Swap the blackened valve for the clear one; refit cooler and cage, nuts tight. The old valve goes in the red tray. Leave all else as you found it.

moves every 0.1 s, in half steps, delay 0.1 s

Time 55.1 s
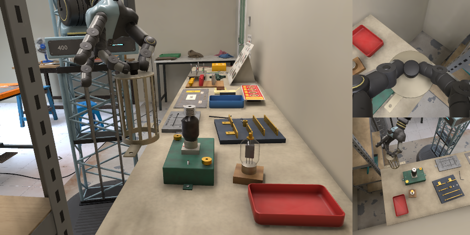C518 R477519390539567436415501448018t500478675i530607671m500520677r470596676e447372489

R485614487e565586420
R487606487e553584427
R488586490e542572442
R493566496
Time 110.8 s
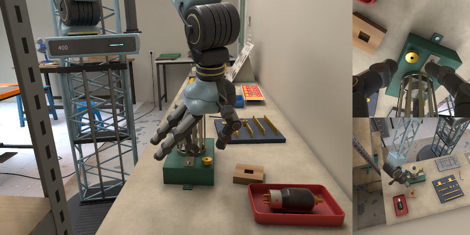C518 R518567401496598520402500480042t500467676i530625657m500532678r470625657e476422460

hold
hold
R500516506498500499500t500501500m500499500
R498530512496500499500t500504499i500498502m500494499r500498502
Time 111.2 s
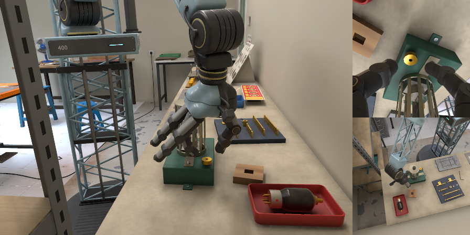C518 R518567401496598519402499480042t500467676i530625657m500532678r470625657e476422460

R499538510t500502500i500499500m500498500r500499500
R499532504
R499522502t500504499i500499501m500494498r500499501
R499508502t500501500i500503497m500499500r500503497
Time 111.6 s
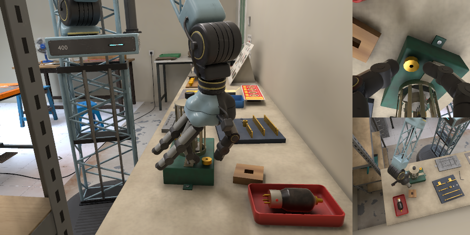C518 R518575402496598517402500480037t500469676i530620661m500529678r470620661e477425460

Rt500502500i500504496m500497500r500504496
Rt500505499i500501499m500494499r500500499
Rt500508498i500497503m500488497r500496503
Rt500509497i500494505m500487496r500494505
